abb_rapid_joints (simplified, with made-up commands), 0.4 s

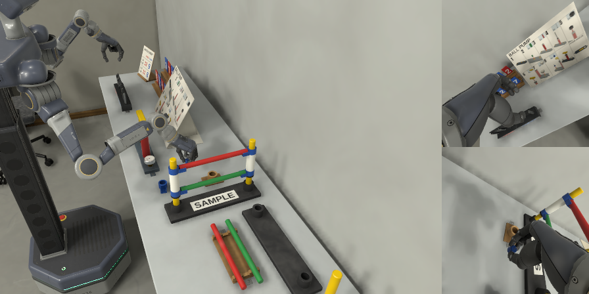R joints 56 44 -69 87 22 -71 34, 565 -307 115, 0 0 -100, 96 -27 0, 9, tips 15 32 124, 24 56 125, 6 55 125, -10 42 56, -22 42 51. L joints 86 69 -50 121 74 -101 19, 377 358 345, -1 0 -100, -100 1 1, 46, tips 15 -16 124, 23 -77 126, 7 -77 125, -10 -40 66, -21 -39 59. Torso joints 603. Base. Camera 255 -1410 1012, 31 75 -59, 93 -37 2
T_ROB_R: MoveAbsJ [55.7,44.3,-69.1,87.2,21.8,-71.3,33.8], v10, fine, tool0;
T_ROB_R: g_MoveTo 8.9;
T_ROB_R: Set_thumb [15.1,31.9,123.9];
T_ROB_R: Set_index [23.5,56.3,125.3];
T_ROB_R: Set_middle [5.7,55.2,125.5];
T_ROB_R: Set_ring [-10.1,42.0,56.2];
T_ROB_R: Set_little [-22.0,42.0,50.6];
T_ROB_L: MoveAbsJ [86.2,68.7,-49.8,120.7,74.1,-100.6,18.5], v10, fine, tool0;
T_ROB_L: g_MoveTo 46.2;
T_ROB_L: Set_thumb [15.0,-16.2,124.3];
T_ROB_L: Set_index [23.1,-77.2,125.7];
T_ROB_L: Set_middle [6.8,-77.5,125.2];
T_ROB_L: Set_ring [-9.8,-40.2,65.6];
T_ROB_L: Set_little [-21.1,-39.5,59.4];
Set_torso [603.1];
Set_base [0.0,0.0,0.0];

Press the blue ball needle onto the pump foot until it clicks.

T_ROB_R: MoveAbsJ [55.1,44.5,-68.9,86.3,22.0,-71.0,33.8], v150, fine, tool0;
T_ROB_R: g_MoveTo 0.0;
T_ROB_R: Set_thumb [17.1,47.9,118.7];
T_ROB_R: Set_index [21.6,46.9,121.6];
T_ROB_R: Set_middle [5.4,47.0,121.4];
T_ROB_R: Set_ring [-10.5,41.5,56.8];
T_ROB_R: Set_little [-21.4,41.5,50.8];
T_ROB_L: MoveAbsJ [85.6,68.8,-50.3,120.2,73.6,-100.4,18.7], v150, fine, tool0;
T_ROB_L: Set_thumb [15.2,-15.4,124.3];
T_ROB_L: Set_index [23.1,-78.0,125.7];
T_ROB_L: Set_middle [6.7,-77.6,125.1];
T_ROB_L: Set_ring [-9.9,-40.2,65.7];
T_ROB_L: Set_little [-21.6,-39.5,58.7];
Set_base [-52.8,11.1,-0.1];
